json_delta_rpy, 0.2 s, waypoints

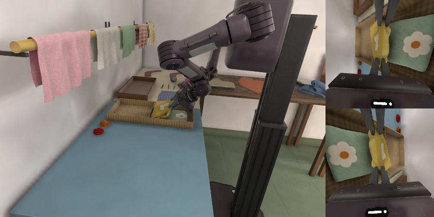R 388 -148 94, 70 32 -64, 65 9 75, 8. L 374 -39 94, 76 -12 -64, -65 -9 -75, 7. Base. Camera 170 994 547, 22 -89 -40, -96 -26 6

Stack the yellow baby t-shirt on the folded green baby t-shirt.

{"right": {"position": {"x": -12.7, "y": -2.2, "z": -7.4}, "rotation": {"roll": -0.5, "pitch": 1.5, "yaw": 0.0}}, "left": {"position": {"x": -12.6, "y": -1.1, "z": -7.6}, "rotation": {"roll": -0.5, "pitch": 1.5, "yaw": 0.0}, "grip": 0.06}, "base": {"forward": 0.0, "left": -0.1, "turn_left": 0.0}}
